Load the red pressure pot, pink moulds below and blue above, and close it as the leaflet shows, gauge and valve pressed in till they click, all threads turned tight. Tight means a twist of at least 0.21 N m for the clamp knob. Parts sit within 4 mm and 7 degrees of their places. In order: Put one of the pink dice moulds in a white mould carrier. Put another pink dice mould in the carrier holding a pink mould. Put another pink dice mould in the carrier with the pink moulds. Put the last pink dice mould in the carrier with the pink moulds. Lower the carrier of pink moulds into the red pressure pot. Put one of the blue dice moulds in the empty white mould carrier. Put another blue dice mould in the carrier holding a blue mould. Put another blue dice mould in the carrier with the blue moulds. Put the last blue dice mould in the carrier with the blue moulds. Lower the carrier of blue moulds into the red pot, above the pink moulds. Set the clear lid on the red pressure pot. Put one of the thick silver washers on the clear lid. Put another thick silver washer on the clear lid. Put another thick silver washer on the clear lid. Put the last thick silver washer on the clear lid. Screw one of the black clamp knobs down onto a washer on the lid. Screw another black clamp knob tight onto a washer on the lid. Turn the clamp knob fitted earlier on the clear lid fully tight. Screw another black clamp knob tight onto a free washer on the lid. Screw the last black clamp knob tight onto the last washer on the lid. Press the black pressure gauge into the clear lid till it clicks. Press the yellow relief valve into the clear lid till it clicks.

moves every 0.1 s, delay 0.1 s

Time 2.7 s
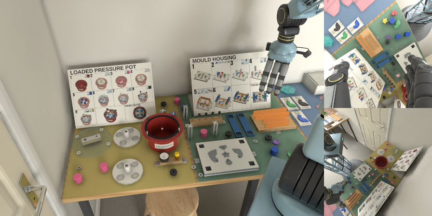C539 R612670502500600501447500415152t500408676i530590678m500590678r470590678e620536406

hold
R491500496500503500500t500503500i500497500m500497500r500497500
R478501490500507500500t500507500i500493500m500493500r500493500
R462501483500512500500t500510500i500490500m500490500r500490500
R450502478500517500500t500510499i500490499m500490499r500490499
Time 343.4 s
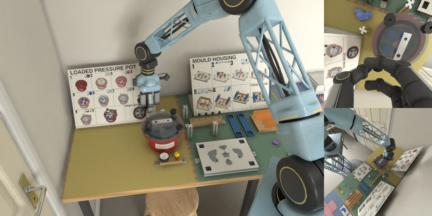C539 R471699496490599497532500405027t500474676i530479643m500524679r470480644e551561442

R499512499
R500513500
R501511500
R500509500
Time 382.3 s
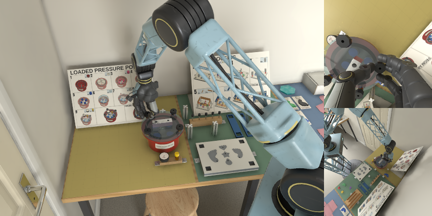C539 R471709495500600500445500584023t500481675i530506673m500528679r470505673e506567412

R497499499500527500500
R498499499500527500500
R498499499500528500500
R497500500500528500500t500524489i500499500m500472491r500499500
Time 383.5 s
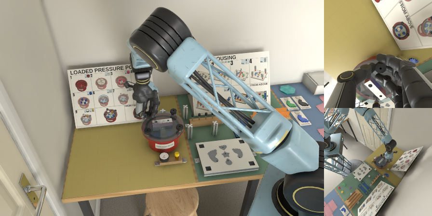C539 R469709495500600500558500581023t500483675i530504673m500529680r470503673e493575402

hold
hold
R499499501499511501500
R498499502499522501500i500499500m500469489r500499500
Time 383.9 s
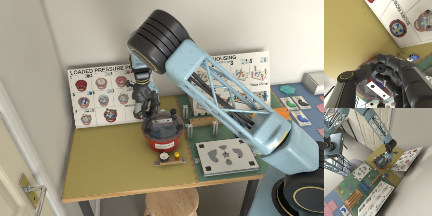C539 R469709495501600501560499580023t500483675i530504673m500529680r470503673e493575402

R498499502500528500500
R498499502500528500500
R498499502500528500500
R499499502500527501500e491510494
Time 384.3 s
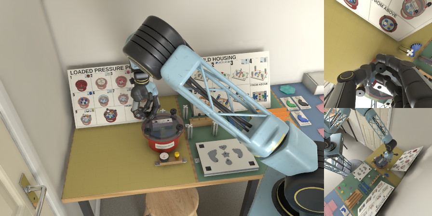C539 R469709495501600500585499553023t500483675i530503673m500529680r470502673e489578400

R499499501500517501500
R499499501
Rt500522490m500468489
hold
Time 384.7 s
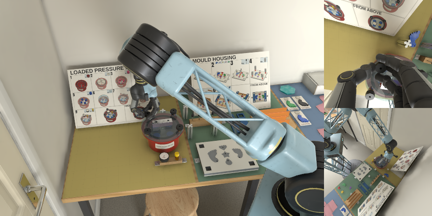C539 R469709496500600500595500530023t500483675i530503673m500529680r470502673e487581398

R499499501500502500500
R499499501500512501500
R499499502500522501500
R500499502500527501500
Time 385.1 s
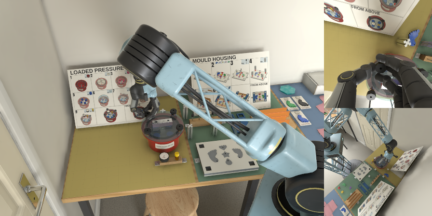C539 R468709496501600500597499523023t500483675i530503673m500530680r470502673e486581397

R500499502500528500500
R500499502500529500500
R500499502500527501500i500499500m500466488r500499500
R500499501500517501500
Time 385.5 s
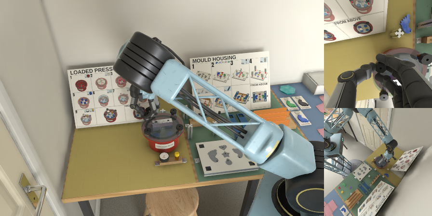C539 R469709496501600500599499483023t500483675i530503673m500530680r470502673e483585396

hold
hold
hold
R500499501500512501500e496505497
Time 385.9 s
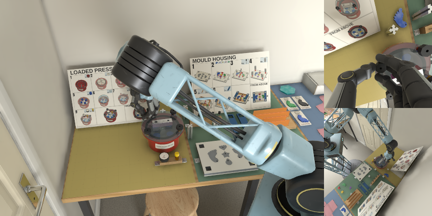C539 R469709497501600500595499469023t500483675i530502673m500530680r470501673e482586395

R500499501500524501500
R500499501500529500500
R500499501500529500500
R501499501501530501500
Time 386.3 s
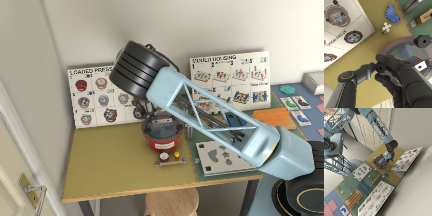C539 R469709497501600500584499445023t500483675i530502673m500530680r470501673e480589394

R501499501501528501500
R500499500500518500500
R500499500500507500500
Re498502497
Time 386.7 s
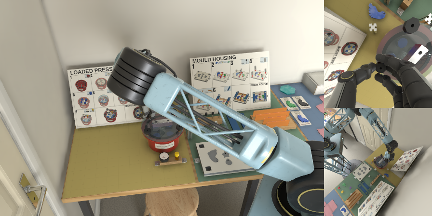C539 R469709498501600499560499420023t500483675i530502673m500530680r470501673e478592393

hold
hold
R500499500500510501500
R500499500501517501500
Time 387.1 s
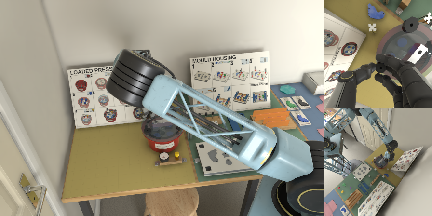C539 R469709497501600500558499419023t500483675i530502673m500530680r470501673e477593393

R500499500501513500500t500521491m500465487
hold
hold
Rt500516493m500473491
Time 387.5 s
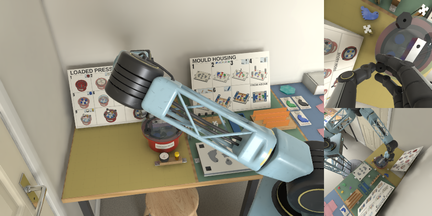C539 R469709498501600500547500412023t500483676i530502673m500530680r470501673e477594392

Rt500506498m500490498
Rt500499500m500500501
Ri500501500m500501500r500501500
Rt500499499i500502500r500502500
Rt500499499m500500499
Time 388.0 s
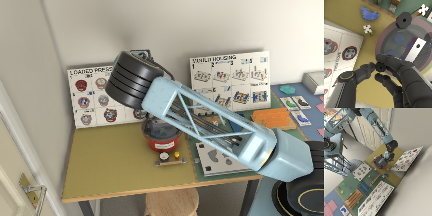C539 R469709498501600500546500411028t500481676i530502673m500533681r470502673e477594392

Rt500497499i500504500m500502499r500504500
Rt500493500i500512502m500503498r500512502
Rt500490500i500519504m500505498r500520504
Rt500489500i500521504m500505498r500521504
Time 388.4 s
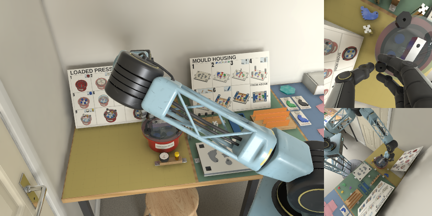C539 R469709498500600500546500411034t500477676i530510674m500535680r470509674e477594392

Ri500516503m500502499r500516503
Rm500499500
Rm500497500r500505501
Rm500497500
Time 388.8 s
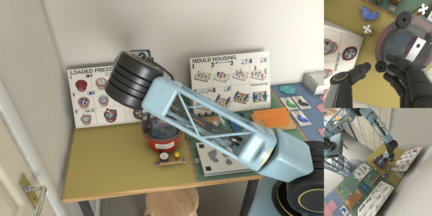C539 R469709498500600500546500411046t500468675i530528678m500537678r470528678e477594392

R500497500m500497499
R500483500i500501500m500497499
R500469500m500496500
R500463500
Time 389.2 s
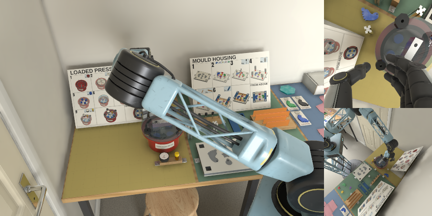C539 R469705498500600500546500411043t500467675i530529678m500534678r470530678e477593391

R500469500m500497500e505487495
R500482500m500498500e502494497
Re501498499
hold
